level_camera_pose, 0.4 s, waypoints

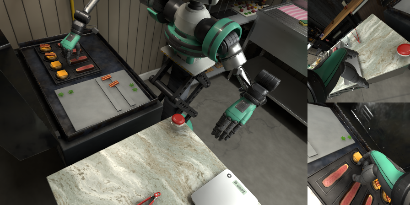R -320 776 991, 0 100 0, -54 -1 -84, 23, tips 15 21 124, 15 73 126, 6 44 74, -10 40 66, -21 39 60. L 362 655 533, 0 100 0, 76 0 65, 96, tips 15 12 123, 21 -106 124, 4 -106 125, -13 -107 122, -28 -104 102. Base. Camera 848, 10 72 69, 99 -14 0
R420694498500600500446499416023t500500500i500500500m500500500r500500500l500500500 L591664383500600500576500565096t500500500i500500500m500500500r500500500l500500500 B500500500

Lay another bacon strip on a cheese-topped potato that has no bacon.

R438694489500600499488499401023t500499500m500501500r500500499
